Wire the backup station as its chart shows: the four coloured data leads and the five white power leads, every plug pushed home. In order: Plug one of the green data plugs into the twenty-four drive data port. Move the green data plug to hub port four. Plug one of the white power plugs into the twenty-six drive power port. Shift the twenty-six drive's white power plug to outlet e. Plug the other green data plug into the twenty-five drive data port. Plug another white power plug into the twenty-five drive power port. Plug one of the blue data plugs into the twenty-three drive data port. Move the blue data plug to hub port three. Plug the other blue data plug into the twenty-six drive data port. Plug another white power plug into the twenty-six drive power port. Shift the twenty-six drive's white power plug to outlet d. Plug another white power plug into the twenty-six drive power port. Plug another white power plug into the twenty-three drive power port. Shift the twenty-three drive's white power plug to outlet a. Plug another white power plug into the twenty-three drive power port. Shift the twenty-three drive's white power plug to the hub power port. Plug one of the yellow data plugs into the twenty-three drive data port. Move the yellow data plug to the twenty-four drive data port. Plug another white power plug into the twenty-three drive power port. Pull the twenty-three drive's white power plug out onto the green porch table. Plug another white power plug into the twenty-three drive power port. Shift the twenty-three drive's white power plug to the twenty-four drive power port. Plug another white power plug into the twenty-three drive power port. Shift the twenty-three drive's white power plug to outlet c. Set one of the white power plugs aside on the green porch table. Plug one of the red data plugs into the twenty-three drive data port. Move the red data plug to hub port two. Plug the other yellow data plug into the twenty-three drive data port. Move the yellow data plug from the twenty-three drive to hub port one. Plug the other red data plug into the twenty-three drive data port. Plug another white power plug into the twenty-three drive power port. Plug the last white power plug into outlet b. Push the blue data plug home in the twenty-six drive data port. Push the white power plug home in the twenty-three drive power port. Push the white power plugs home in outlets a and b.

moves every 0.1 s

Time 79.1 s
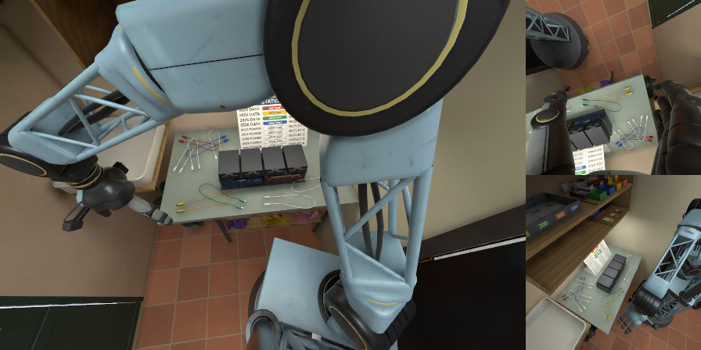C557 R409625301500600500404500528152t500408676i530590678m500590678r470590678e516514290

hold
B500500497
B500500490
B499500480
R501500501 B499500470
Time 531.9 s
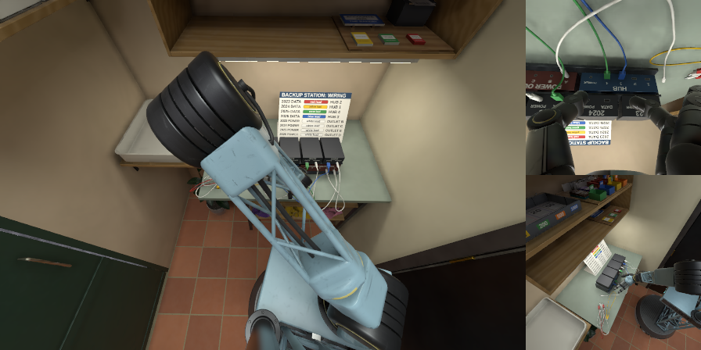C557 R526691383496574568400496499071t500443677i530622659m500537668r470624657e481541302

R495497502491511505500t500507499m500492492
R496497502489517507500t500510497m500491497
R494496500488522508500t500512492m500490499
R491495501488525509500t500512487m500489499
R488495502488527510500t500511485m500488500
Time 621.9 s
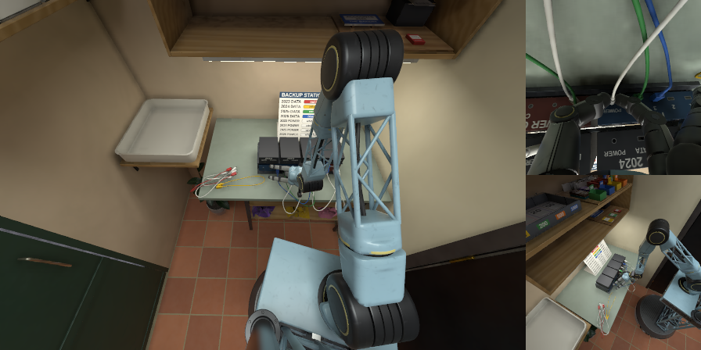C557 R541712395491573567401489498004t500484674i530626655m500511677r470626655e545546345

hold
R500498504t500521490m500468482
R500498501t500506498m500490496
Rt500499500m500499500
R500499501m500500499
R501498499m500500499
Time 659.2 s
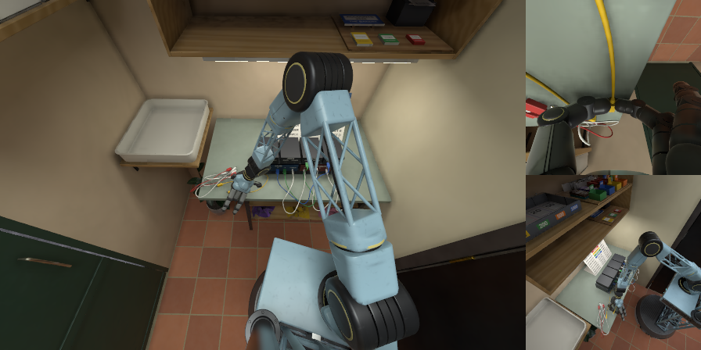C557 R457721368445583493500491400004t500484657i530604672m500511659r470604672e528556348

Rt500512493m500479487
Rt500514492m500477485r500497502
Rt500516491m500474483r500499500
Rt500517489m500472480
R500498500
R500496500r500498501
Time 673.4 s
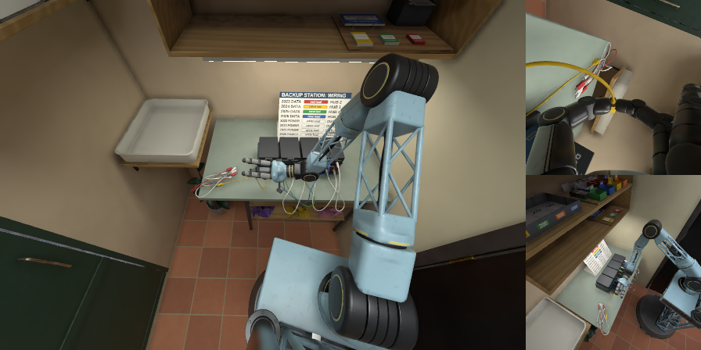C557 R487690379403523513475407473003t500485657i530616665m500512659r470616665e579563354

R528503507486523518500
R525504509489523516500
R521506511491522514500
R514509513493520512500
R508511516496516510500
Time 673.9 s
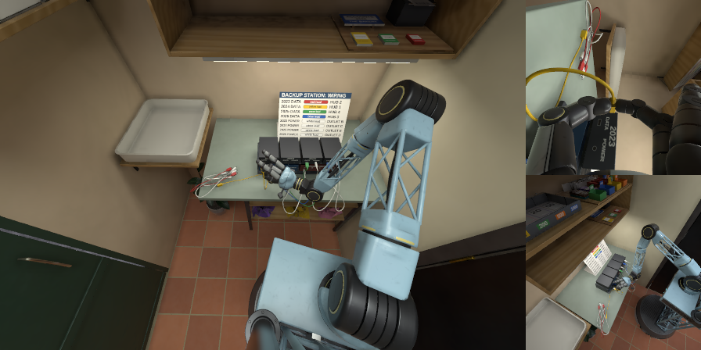C557 R499692385412504546495400498003t500485657i530616665m500512659r470616665e598581357

R504514517498510506500
R501514518
R500509512
hold
hold
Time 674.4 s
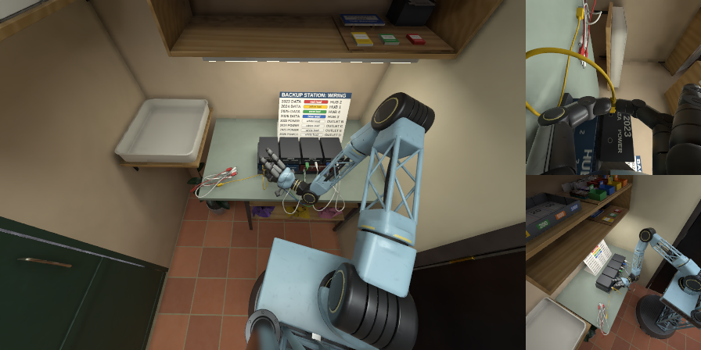C557 R500697392416500554501400500003t500485657i530616665m500512659r470616665e600590359

hold
R500501500
hold
hold
hold
R500501504500500501500
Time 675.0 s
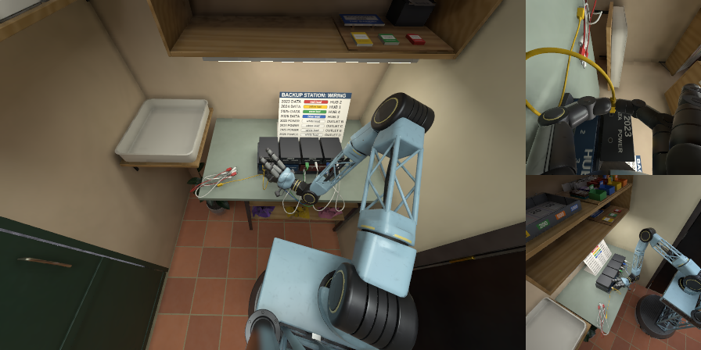C557 R500697392416500554500400500003t500485657i530616665m500512659r470616665e600590359

R501502507500500502500
R501502506
hold
hold
hold
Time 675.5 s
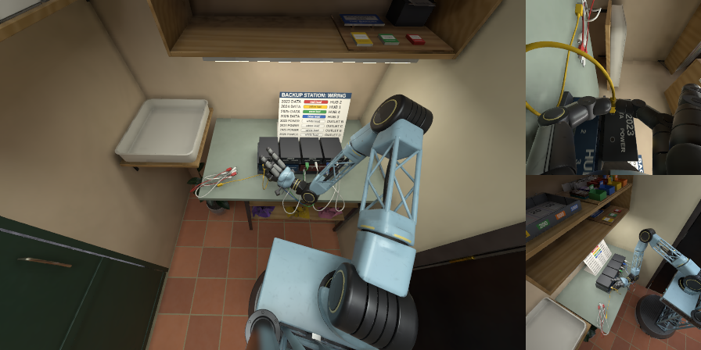C557 R500698394416498554502400500003t500485657i530616665m500512659r470616665e600591359

hold
R500499502501501500500
R500499504
R500499505500501501500
R500500505
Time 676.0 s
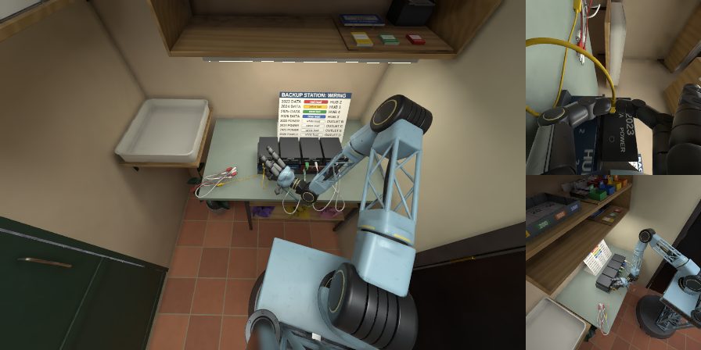C557 R500697395416498555503400500003t500485657i530616665m500512659r470616665e600592360

R500500505
R500500506
R500500506
hold
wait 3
R500501505
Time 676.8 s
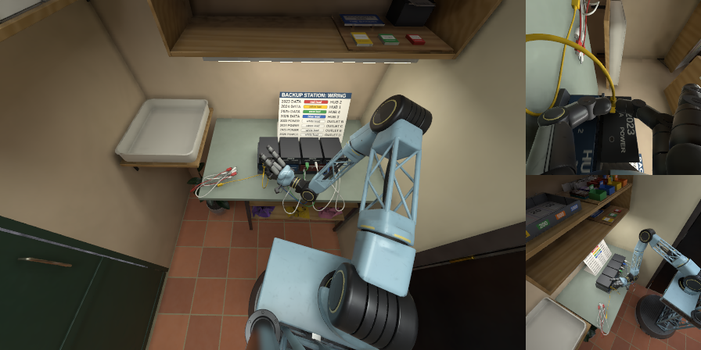C557 R500697397416497555503400500003t500485657i530616665m500512659r470616665e600592360

R500501507
R501500508
R501500509
R500500509
R501500509
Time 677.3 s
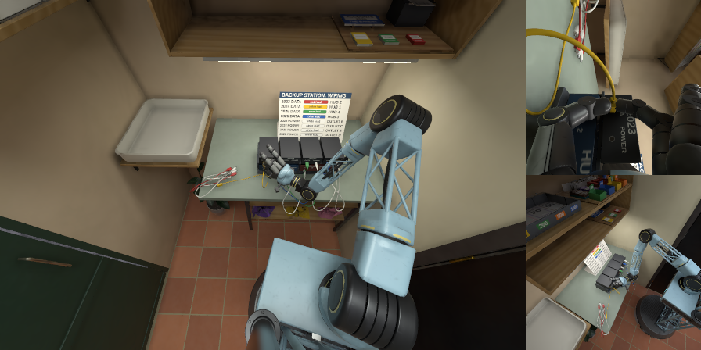C557 R500697398416497555503400500004t500485657i530616665m500512659r470616665e600592360

R500500510
R501500511
hold
R500500509
R500500507
R500500504
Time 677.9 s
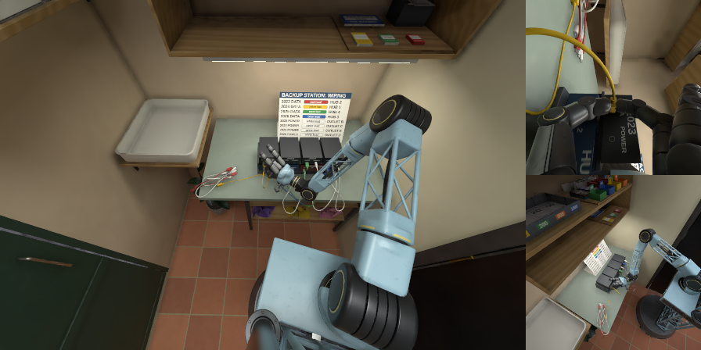C557 R500697399417497555503400500004t500485656i530616665m500512659r470616665e600592360

R500500502
hold
hold
R501500501t500510495i500504497m500483491r500504497
Rt500501500i500501500m500498500r500501500
Rt500499500i500499500m500499500
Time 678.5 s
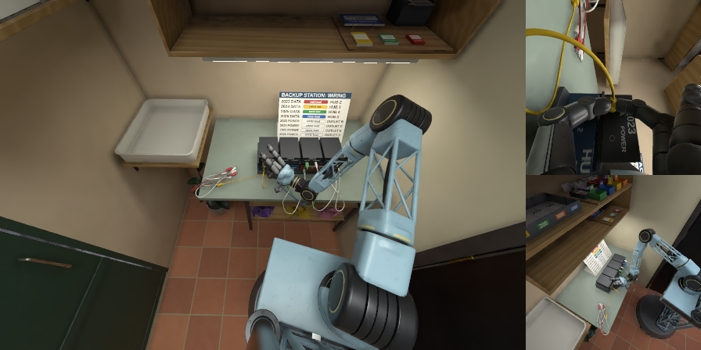C557 R500697398417497555503400500005t500484657i530617664m500512660r470617664e600592360

R500500501i500499501m500501500r500499501
R501500499t500499499i500499501
R502500495t500499499i500498502m500501499r500499501
R504500490t500496499i500499501m500504499r500499501
R507500485t500492500i500505496m500509499r500504497
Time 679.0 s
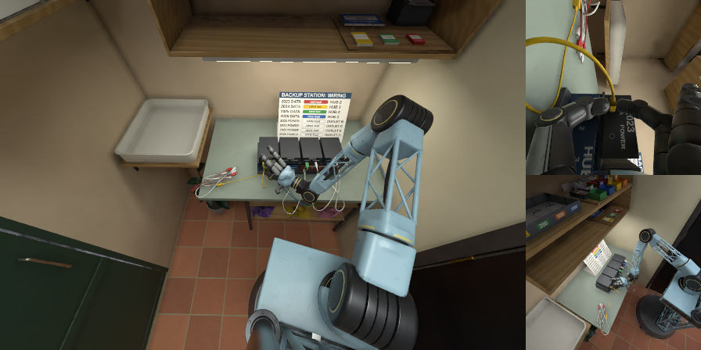C557 R501697395417498555503400500011t500481657i530615666m500516659r470616664e601592359

R509500479t500492501i500506495m500508500r500506495
R511500475t500496501i500506495m500505501r500506495
R511500474i500505495r500505495
R510500478r500504496
R505500486i500505496
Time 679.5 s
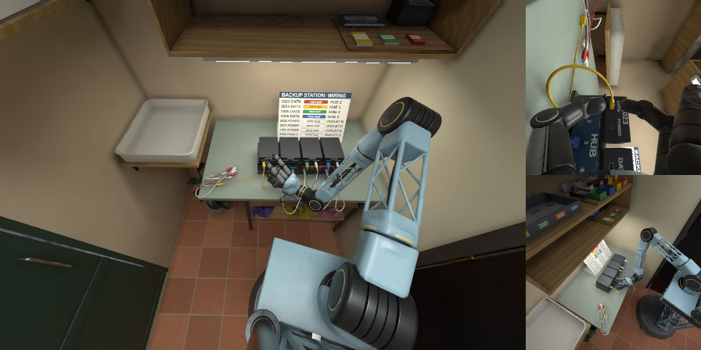C557 R506697384417498555503400500023t500476657i530618662m500522660r470620661e605592358

Ri500503497r500503497
Ri500506495r500503497
hold
Rt500500501r500505496
Rt500492508m500508507
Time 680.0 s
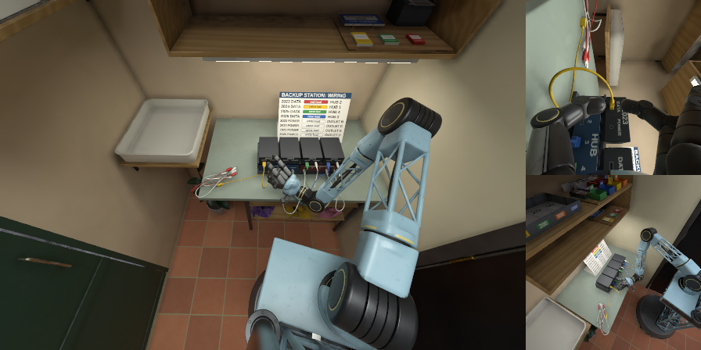C557 R506697383417498555503400500023t500476658i530624658m500522660r470620662e606593357

Rt500474518m500529518
Rt500450520m500547519r500504496
Rt500443512m500554511
Rt500454502r500503497
Rt500473497m500525498r500505496
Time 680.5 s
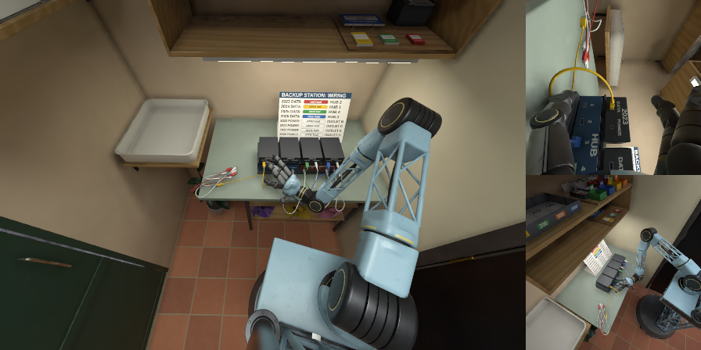C557 R506697383417498555503400500144t500415678i530624657m500582680r470621660e606593357

Rt500488497m500511498
Rr500503497
Rt500498499
Rt500497499
Rt500497497m500500499
Rt500504501m500488504
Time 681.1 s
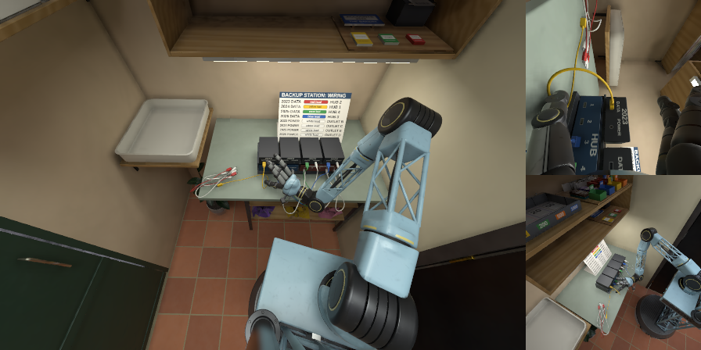C557 R506697383417498555503400500152t500409677i530624657m500590678r470625657e606592357

Rt500524508m500480506
Rt500527508m500480505
R500500500t500524507m500480504
Rt500515503m500480503
Rt500510501m500480502
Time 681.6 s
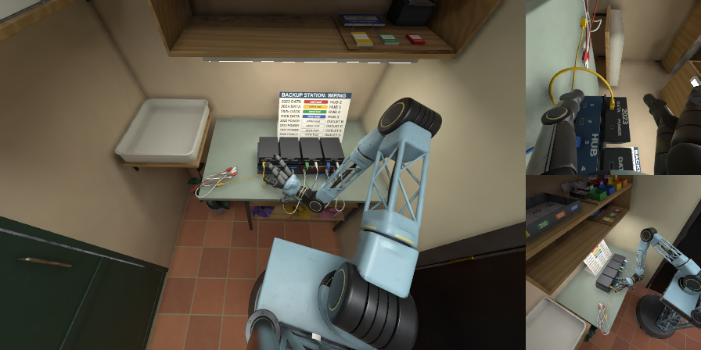C557 R506697383417498555503400500105t500435684i530624657m500563685r470625657e606593357

Rt500508500m500481501
Rt500508500m500486500
Rt500509499m500489499
Rt500511498m500492498
Rt500511498m500494498
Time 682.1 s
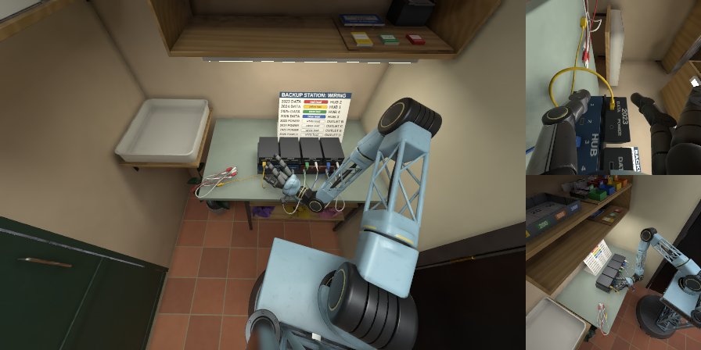C557 R506697383417498555503400500070t500447684i530624657m500541685r470625657e606593357

Rt500512497m500494498
R500499500501500498500t500531493m500478494
R500498501501501494500t500524493m500482494
R498496502501503488500t500515494m500490495
R497494503501504483500t500501497m500502499
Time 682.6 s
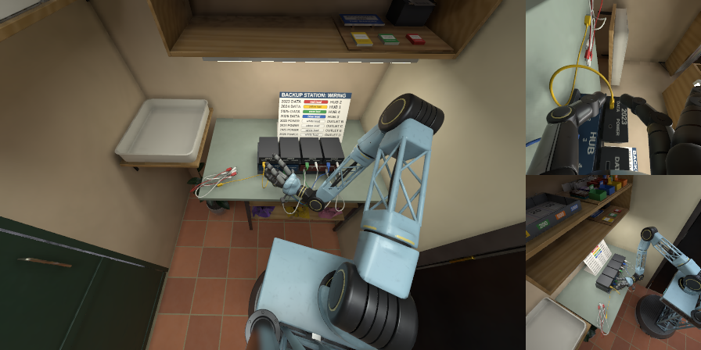C557 R506697384418504556495400499022t500476677i530624657m500520678r470625657e603587357

R496493503500504479500m500504500
R496493504500505476500m500503500
R495493504501505474500t500499500
R494493504501505473500
R495492504500504472500
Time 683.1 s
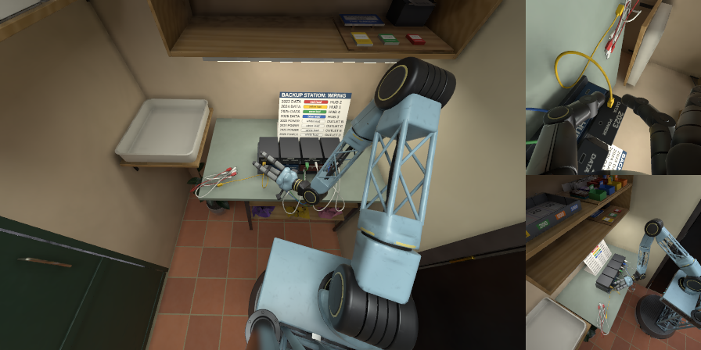C557 R504695386430534563455411499029t500473676i530624657m500525678r470625657e584560351

R495492504500503472500
R495492504500503472500
R495492506500503473500e443455467
R495491506501502473500e455462467
R496491506501501473500e461469469
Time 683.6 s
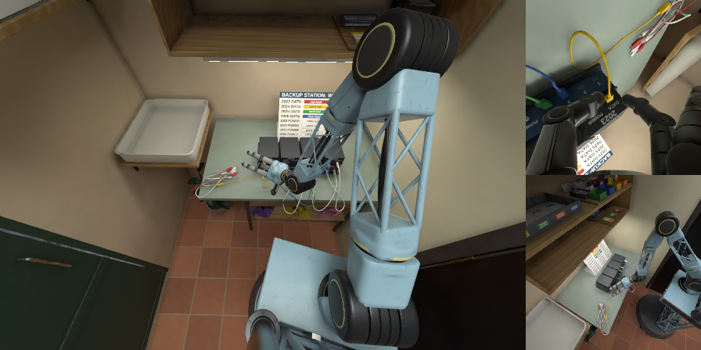C557 R503691388456561566419441500029t500473676i530624657m500525678r470625657e557536336

R496492506501500473500e461475472
R494494507501499474500e459481476
R494497507502499475500e458489481
R495500506502499477500e462495487
R496503505502499479500e468501494
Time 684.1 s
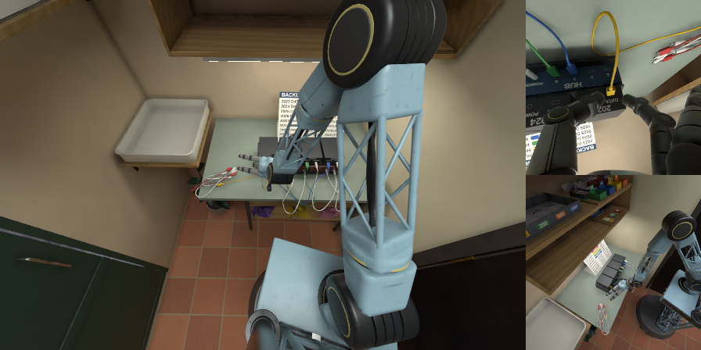C557 R501689391483572567402481496029t500473676i530624657m500525678r470625657e539529326

R498509506501500486500e477508504
R499514507501501493500
R500515507
R500512505
R500506503
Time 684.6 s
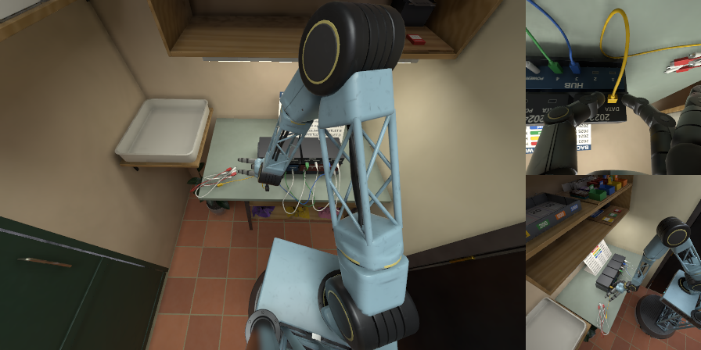C557 R501695394493573568400494496029t500473676i530624657m500525678r470625657e532534330

hold
hold
hold
hold
R500500499500499500500t500502500m500499500
R500499498t500506500m500495500
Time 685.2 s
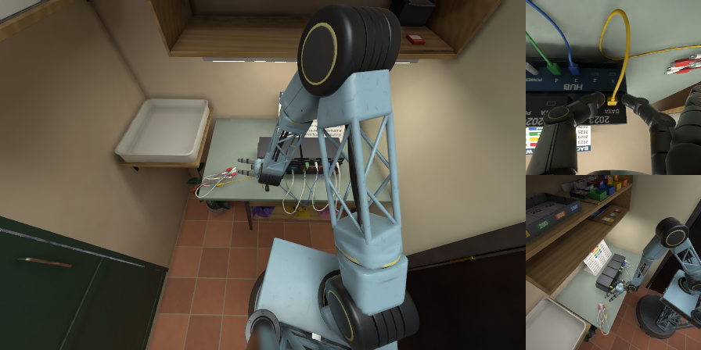C557 R501695394493573568400494496029t500473676i530624657m500525678r470625657e531534331

hold
Rt500506500
R500500500499500500500t500506500m500495500
Rt500506500
Rt500500499m500495500
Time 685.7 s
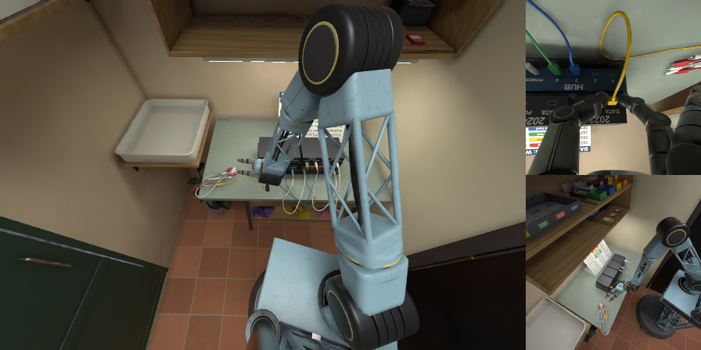C557 R501695394492573568400494496015t500480677i530624657m500518678r470625657e532534330

Rt500499499m500495500
Rt500513495i500498501m500484493r500497503
Rt500525489i500495504m500469483r500493506
Rt500534483i500492506m500458473r500493506
Ri500492506r500492506
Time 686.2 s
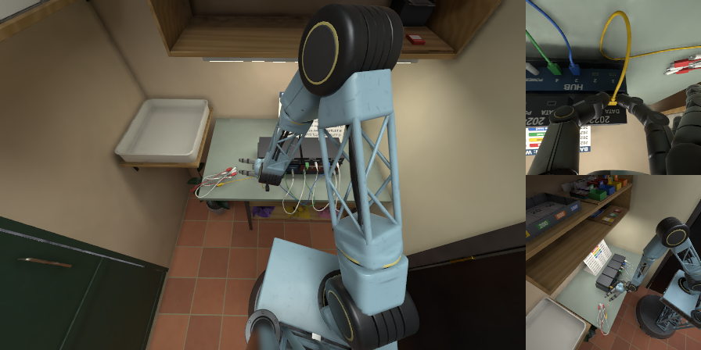C557 R501695394492573568400494496010t500482675i530619662m500515677r470619662e532534330

Ri500492506r500492506
Ri500492505m500458474r500492506
Ri500508494r500509493
Ri500512490r500513489
Ri500512491
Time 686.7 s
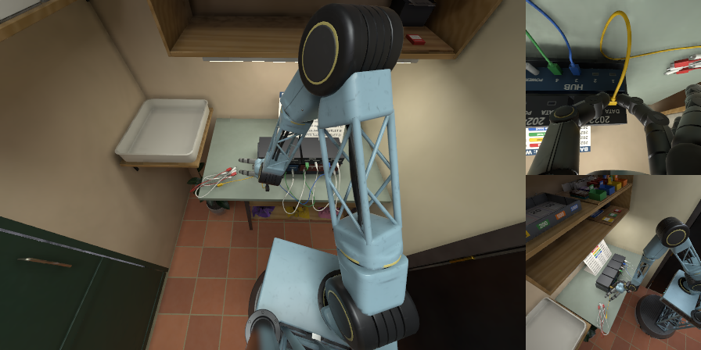C557 R501695394492573568400494496010t500482675i530621660m500515677r470623659e532534330

Ri500507494
Rr500505495
Rr500506494
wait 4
R499499497
R499499494
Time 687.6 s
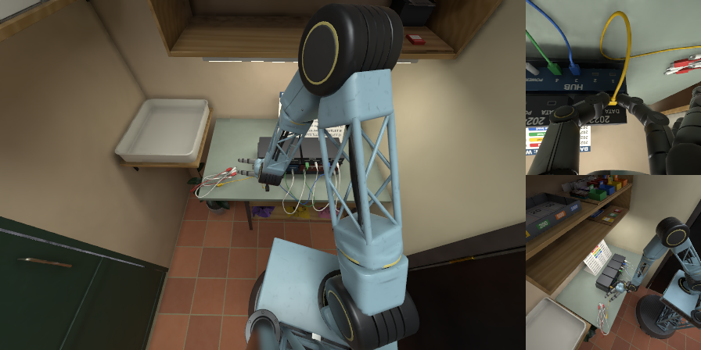C557 R501695394493573568400494496010t500482675i530626656m500515677r470623658e532534330

R499500491
R500500488
R500500486
R500499488
R500500493
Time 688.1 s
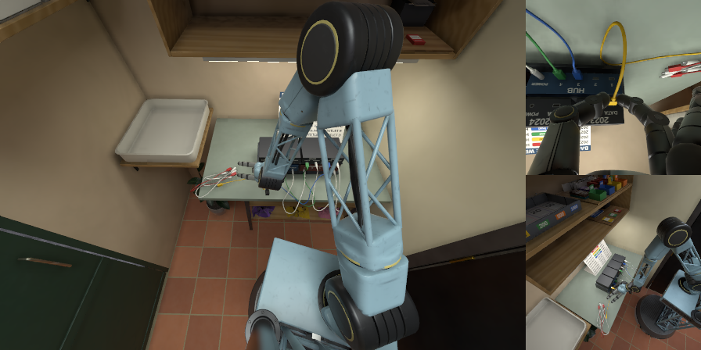C557 R501695389492573568400494496010t500482675i530626656m500515677r470623658e531533329

hold
hold
hold
R508500499
R518500499
R528500499
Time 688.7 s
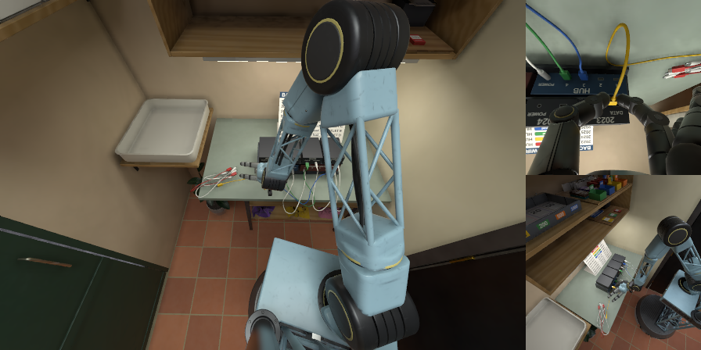C557 R505695388493573568400494496010t500482675i530626656m500515677r470623658e533533329

R534501499
R537501498e529499505
R539500499e531499504
R536500500e528499503
R530500501e523499502
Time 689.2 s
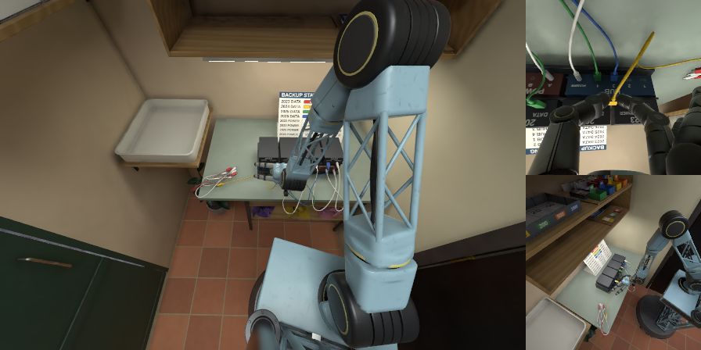C557 R523696388492573568400494496010t500482675i530626656m500515677r470623658e546532331

R524500502
R519500504
R511500503
hold
hold
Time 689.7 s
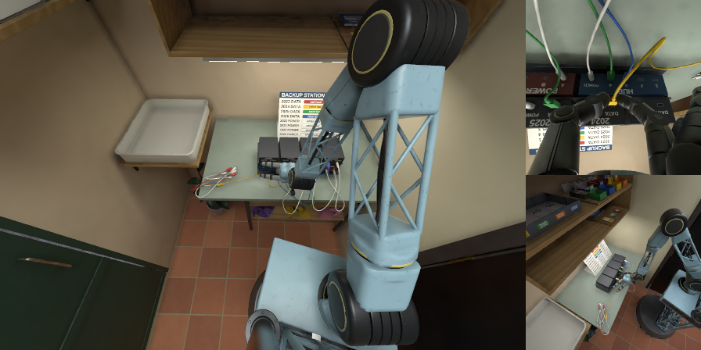C557 R530696389492573568400494496010t500482675i530626656m500515677r470623658e552532332

hold
hold
R500499505
R500498509501501500500
R500498509
R500500506
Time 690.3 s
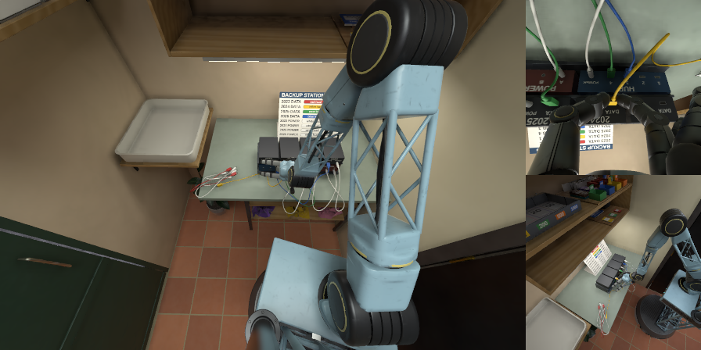C557 R529695392493573568400494497010t500482675i530626656m500515677r470623658e552532332

R500500505
R500500506
R500499506
hold
hold
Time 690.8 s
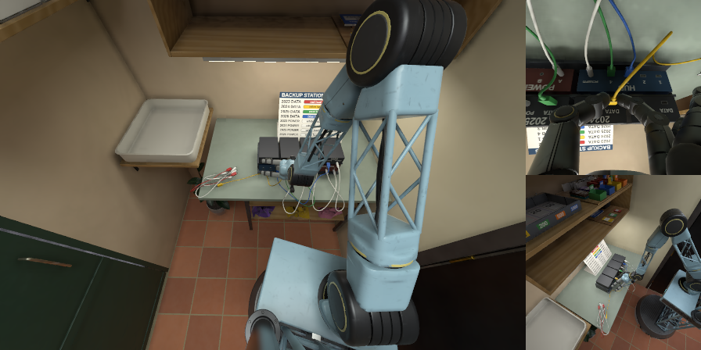C557 R529695393493573568400494497010t500483675i530626656m500516677r470623658e552532332

hold
R500500505
R500500506
R500500508
R500499509
R500499511
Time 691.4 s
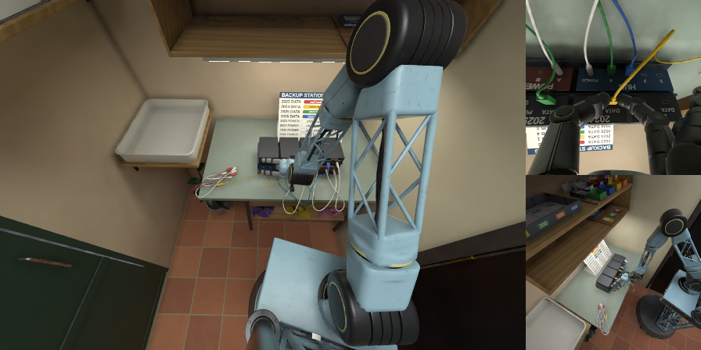C557 R529695394493573568400494497010t500483675i530626656m500516677r470623658e552532332

R500500509
R500499510
R500500512
R500499513
R500499512501500500500
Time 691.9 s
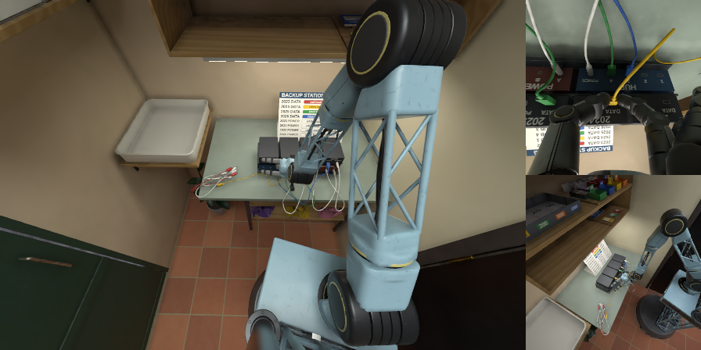C557 R530695395493574567400494496010t500483675i530626656m500516677r470623658e552532333

R499499511
R499499509
R499499506
R499499504
hold
hold
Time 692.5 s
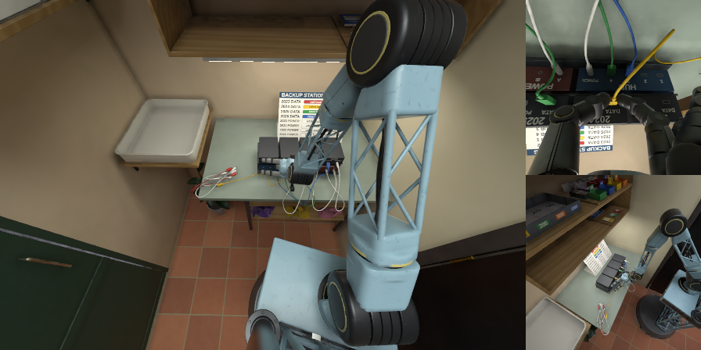C557 R529695395493573568400494496010t500483675i530626656m500516677r470623658e552532332

R500500502t500518492m500474488r500503498
R500500501t500502499m500497499r500501500
Rt500499500m500500501
R499499501m500499500r500499501
R499498499t500499500m500500499
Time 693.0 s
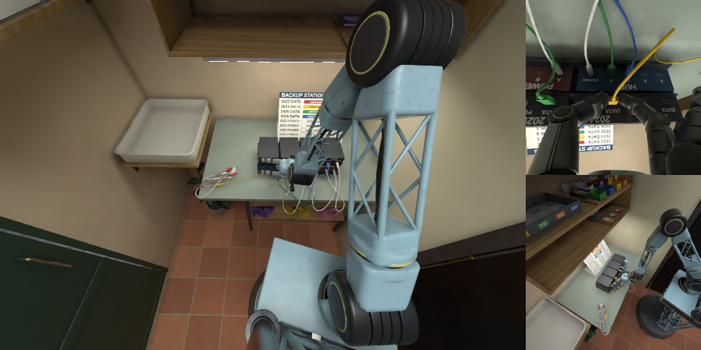C557 R529695394493573568400494496014t500480675i530626656m500518678r470624658e552532332

R500496496m500500499
R500493491t500497499m500503499
R501490486t500497499
R501486482
R502483479499500500500t500498501i500499501m500502501
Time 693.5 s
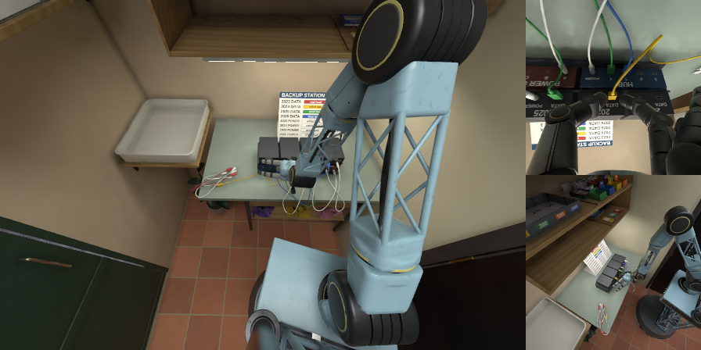C557 R530690388493573568400494496020t500477675i530626656m500520677r470624658e551528327

R502479482496500500500m500502501r500501499e504477470
R501478487492500500500t500499501e504474463
R501476494488500500500e501472457
R501476498484500500500t500499500e496474456
R501478500482500500500e491479463
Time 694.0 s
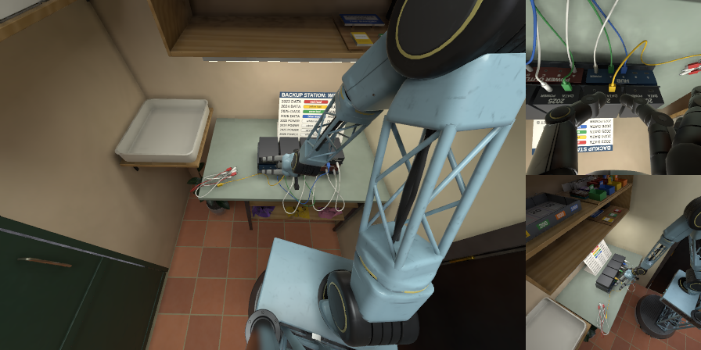C557 R530680383493582557400493497023t500476676i530625656m500522678r470623659e552515309

R500483501483500500500r500502498e486487474
R499490501489500500500
hold
hold
Rr500503497
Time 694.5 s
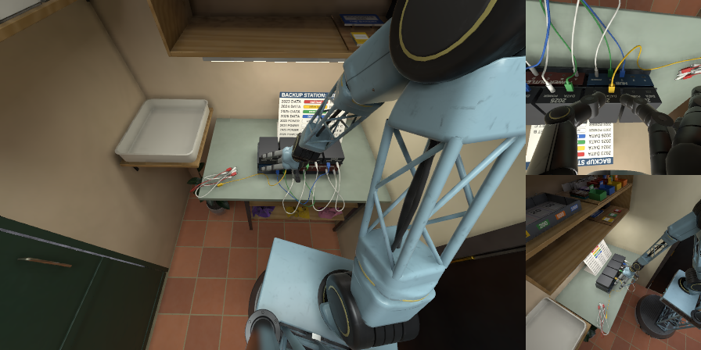C557 R530676383493590543400493498023t500475676i530625657m500522678r470623659e548512301

R500500500499500500500
R500500500
Rt500496501m500504501
Rt500480506m500520505
Rt500456507m500544506
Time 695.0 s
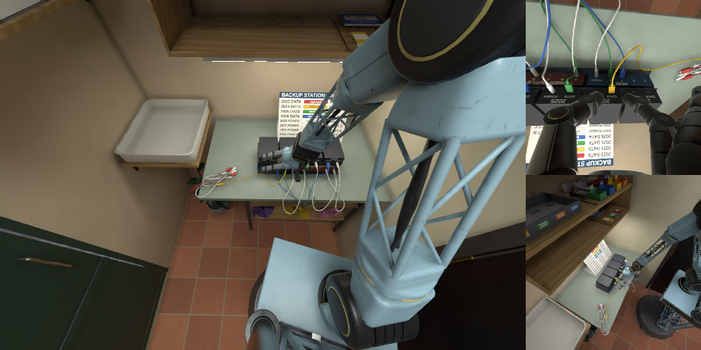C557 R530676383493590542400493498043t500466679i530625657m500533681r470622659e548512301

Rt500441501m500557501
Rt500451496m500550495
hold
Rt500482494
hold
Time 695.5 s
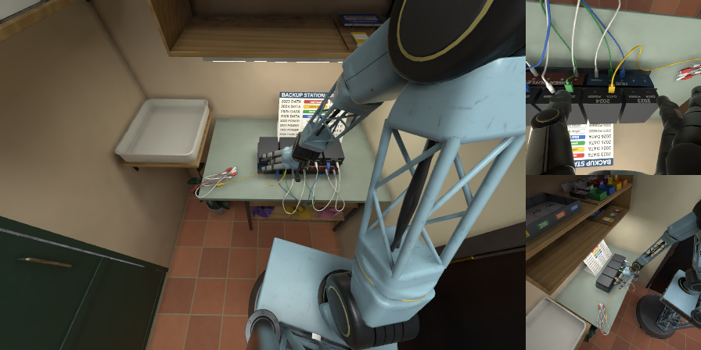C557 R530676383493590542400493498152t500410677i530625657m500589679r470622659e548512301

hold
Rt500499497m500499499
Rt500512504m500483505
Rt500526509m500480506
Rt500529508m500480505
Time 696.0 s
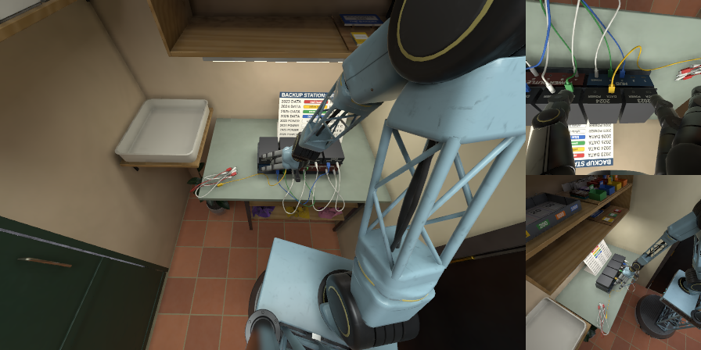C557 R530676383493590542400493498131t500421681i530625657m500575683r470622659e547512301

Rt500523506m500480504
Rm500480502
Rt500510501m500480502
Rt500508500m500483500
Rt500508499m500487499
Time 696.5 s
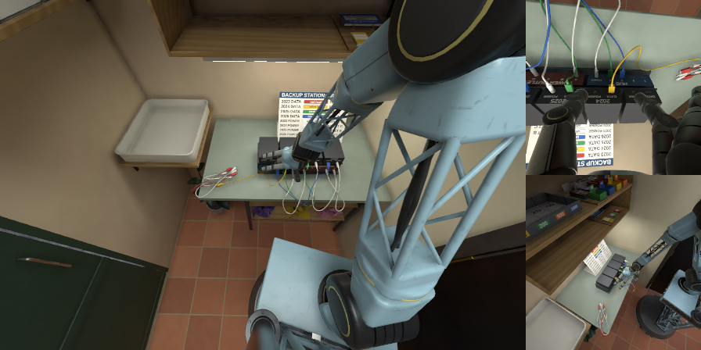C557 R530676383493590542400493498082t500442685i530625657m500547686r470622659e548512301

Rt500509499m500490499
Rt500511498m500492498
Rt500512498m500493498
R499500500t500492494m500523496r500502498
R490500502t500483493m500533495
